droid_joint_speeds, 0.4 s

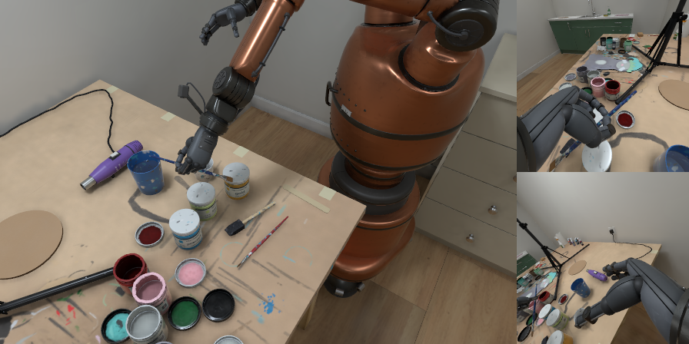R joints 13 38 -2 124 -48 -45 83, 526 -119 313, 30 89 -35, 91 -38 -18, 81, tips 13 -10 103, 18 89 104, 3 90 105, -11 90 102. L joints -30 82 -60 84 122 2 -1, 673 246 197, 64 -20 -74, -14 -98 14, 0, tips 15 -29 90, 16 -41 91, 6 -38 53, -9 -36 47. Torso joints 246. Camera 599 828 784, -13 -67 -74, -98 19 0

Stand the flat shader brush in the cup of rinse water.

[0.00, 0.00, 0.00, 0.00, 0.00, 0.00, 0.00, 0.00, 0.000, 0.000, 0.000, 0.000, 0.000, 0.000, 0.000, 0.000, 0.000, 0.000, 0.000, 0.000, -0.15, 0.72, -0.76, -0.42, 0.82, 0.56, 0.15, 1.00, 0.000, 0.000, 0.000, 0.000, 0.000, 0.000, 0.000, 0.000, 0.000, 0.000, 0.000, 0.000, 0.000]
